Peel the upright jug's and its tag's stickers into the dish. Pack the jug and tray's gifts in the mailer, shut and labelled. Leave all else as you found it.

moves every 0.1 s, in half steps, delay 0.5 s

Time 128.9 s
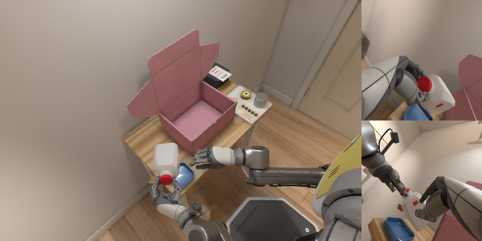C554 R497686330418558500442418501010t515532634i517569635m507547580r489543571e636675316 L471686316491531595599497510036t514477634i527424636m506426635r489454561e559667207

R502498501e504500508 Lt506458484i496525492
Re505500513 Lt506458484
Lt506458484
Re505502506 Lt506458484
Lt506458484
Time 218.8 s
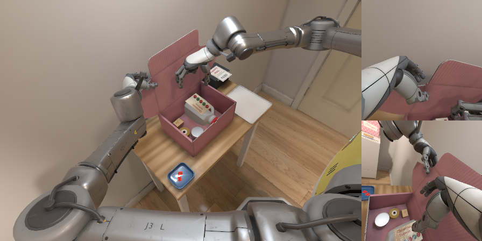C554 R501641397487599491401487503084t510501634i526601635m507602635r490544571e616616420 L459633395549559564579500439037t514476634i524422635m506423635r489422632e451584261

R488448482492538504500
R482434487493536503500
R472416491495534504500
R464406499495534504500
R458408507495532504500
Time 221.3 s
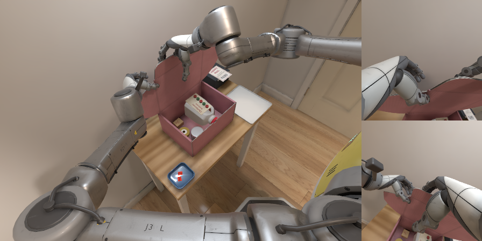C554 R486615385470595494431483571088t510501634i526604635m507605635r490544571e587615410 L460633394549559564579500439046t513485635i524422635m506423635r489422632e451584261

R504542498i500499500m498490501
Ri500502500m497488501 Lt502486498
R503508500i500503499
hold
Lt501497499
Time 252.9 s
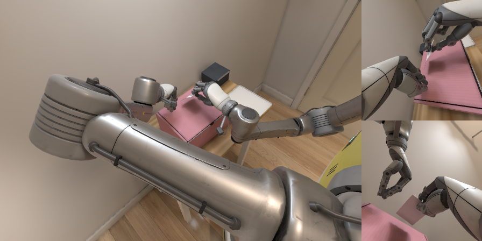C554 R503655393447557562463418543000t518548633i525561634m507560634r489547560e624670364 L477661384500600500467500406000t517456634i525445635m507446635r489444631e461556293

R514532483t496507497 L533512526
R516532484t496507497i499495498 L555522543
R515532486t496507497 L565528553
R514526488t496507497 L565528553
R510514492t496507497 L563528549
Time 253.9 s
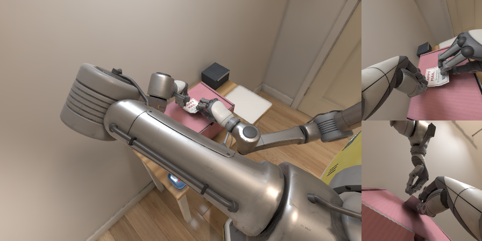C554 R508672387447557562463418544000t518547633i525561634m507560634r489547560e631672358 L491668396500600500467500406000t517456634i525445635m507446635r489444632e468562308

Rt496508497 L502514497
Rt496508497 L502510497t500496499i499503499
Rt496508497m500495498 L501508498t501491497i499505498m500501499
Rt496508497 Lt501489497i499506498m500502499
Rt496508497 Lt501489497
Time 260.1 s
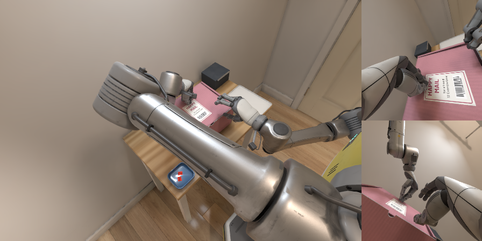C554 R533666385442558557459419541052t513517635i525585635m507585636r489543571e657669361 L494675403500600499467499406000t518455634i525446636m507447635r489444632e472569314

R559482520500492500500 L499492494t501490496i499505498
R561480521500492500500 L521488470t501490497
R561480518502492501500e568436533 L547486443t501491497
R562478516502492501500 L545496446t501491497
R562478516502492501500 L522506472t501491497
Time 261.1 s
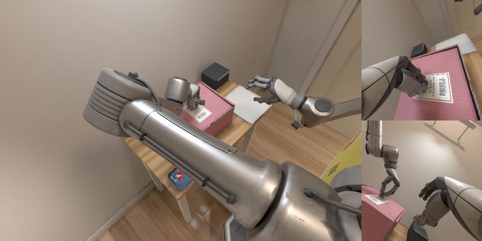C554 R564656395434558548454418534052t513517635i525585635m507585636r489543571e695641376 L501675395499600500467499406000t518454633i526445635m507446634r489444632e468568310

L498492496t501490497i498505498m500502500
L510486482t501490496m500502499
L526484467t501491496
L526494470t501491497
L511506484t501491497i499507497
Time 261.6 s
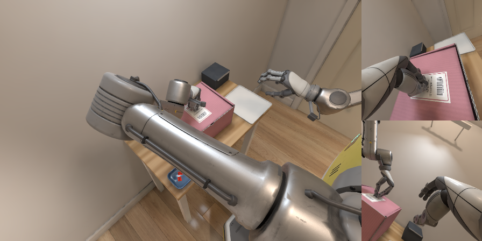C554 R572653398432558546453418533052t513517635i525585635m507585636r489543571e703630378 L501677395500600499467499406000t518455634i525446635m506446634r489444632e468570310

L501518496t501491497
L498518499t501491496
L500512497t500493498i499506498m500501500
Lt500497499i499502499m500500501
L498500496t500493498i499504499m500501500
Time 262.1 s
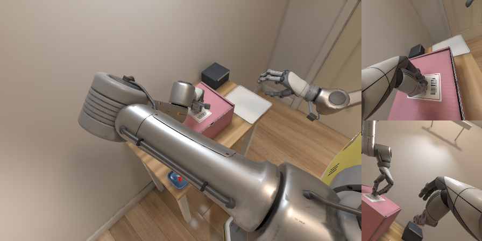C554 R572653398433558546453418533052t513517635i525585635m507585636r489543571e703630378 L505676390499600499467499406000t518454634i524445636m506447634r489444632e467568307

L501490496t501490496i498505498m500502499
L511486484t501490497e500482497
L525486468t501491497e497480493
L525496468t501491497
L511508484t501491497i499507497
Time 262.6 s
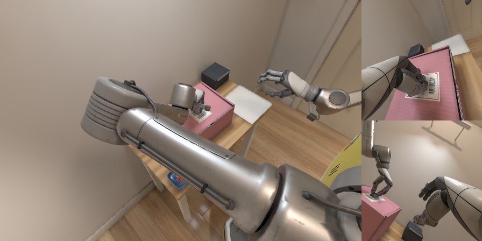C554 R572653398433558546453418533052t513517635i525585635m507585636r489543571e703630378 L505677391500600499467499406000t518455634i525446635m506447635r489444631e467570307

L501516496t501491497
L498518499t501491496
Lt500497499i499503499m500499500
Lt500497499
L498510496t500493498i499504499m500501500
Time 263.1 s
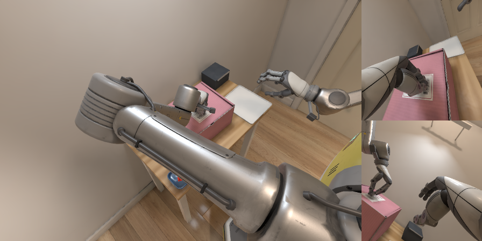C554 R572653398433558546453418533052t513517635i525585635m507585636r489543571e703630378 L508676386499600499467499406000t518454634i525445636m506447635r489444631e466568306

Lt501490496i499506498m500502499
Lt501490496
Lt501490496
Lt501490497i498505498
Lt501490497
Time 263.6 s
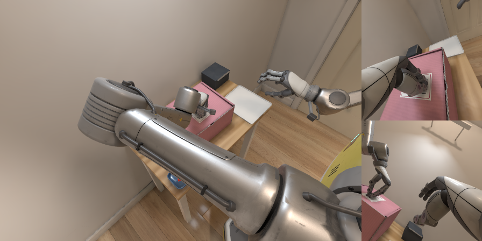C554 R572653398433558546453418533052t513517635i525585635m507585636r489543571e703630378 L508677386500600500467500406000t518456634i525446635m506447635r489444632e466569306

Lt501490497
R500498497 Lt501490497
Lt501490497
Lt501490497
Lt501490497
Lt501490496
L498502496t500492497i499504498m500500499r500499500
L495486494t499503499i500494500m500491501r500491501
L490468486502500501500t497517500i502481501m500479502r500482500
L485454470505500503500t496524501i500476500m500474502r500479500
L476452447508500506500i500480500m500481500r500487499
L463456423510500510500t498511500r500490500
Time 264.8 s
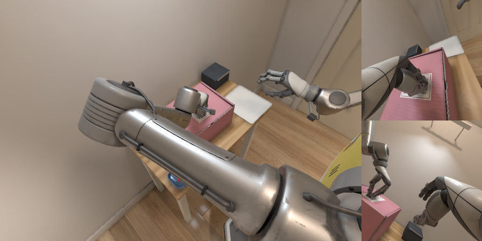C554 R572653398433558546453418533052t513517635i525585635m507585636r489543571e703630378 L508677386500600499467499406000t518455634i525446635m506447634r489444632e466569306

L453460406512500511500r500495500
L450462401514500512500e458482383
L448464400514500512500e467488379
R500498497 L449464401514500512500e475490372
L452464401514500512500e481494363
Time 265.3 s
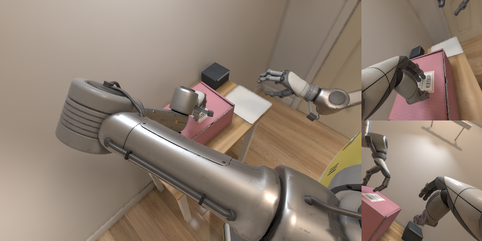C554 R572653398432558546453418533052t513517635i525585635m507585636r489543571e703630378 L503667377495600505467503406041t514477634i525421635m506420635r489423631e460562294

L451462400515500513500e493494361
L458468414512500511500e502494379
L477484450505500506500
hold
hold
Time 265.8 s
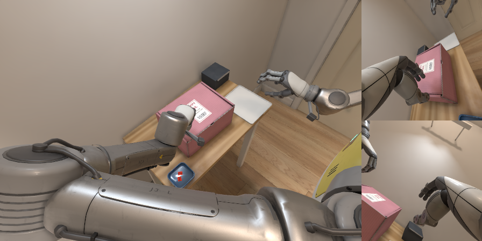C554 R572653398433558546453418533052t513517635i525585635m507585636r489543571e703630378 L489658353485597518466512407043t514479634i525420635m506420635r488419632e452559261

hold
hold
L501498496
hold
L500500497
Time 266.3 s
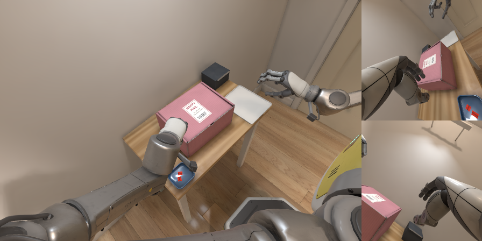C554 R572653398433558546453418533052t513517635i525585635m507585636r489543571e703630378 L484654342480595523465515407043t514479634i525420635m506420635r488419632e452558245

hold
hold
hold
L502498497
hold
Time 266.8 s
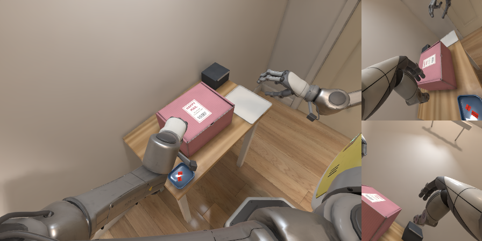C554 R572653398433558546453418533052t513517635i525585635m507585636r489543571e703630378 L484654342480595523466515407043t514479634i525420635m506420635r488419632e452558245

hold
hold
hold
hold
hold
hold
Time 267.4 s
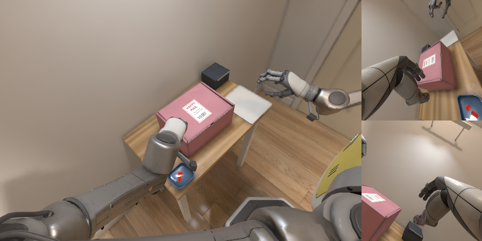C554 R572653398433558546453418533052t513517635i525585635m507585636r489543571e703630378 L484654342480595523466515407043t514479634i525420635m506420635r488419632e452558244

hold
hold
hold
hold
hold
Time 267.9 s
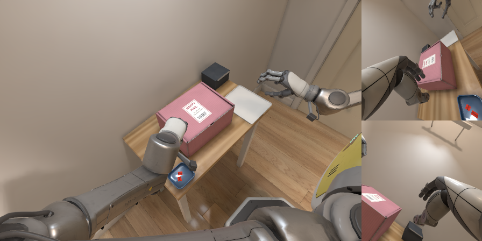C554 R572653398433558546453418533052t513517635i525585635m507585636r489543571e703630378 L484654342480595523466515407043t514479634i525420635m506420635r488419632e452558244

hold
hold
hold
hold
hold
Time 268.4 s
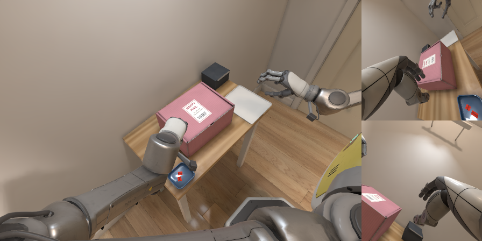C554 R572653398433558546453418533052t513517635i525585635m507585636r489543571e703630378 L484654342480595523466515407043t514479634i525420635m506420635r488419632e452558244

done
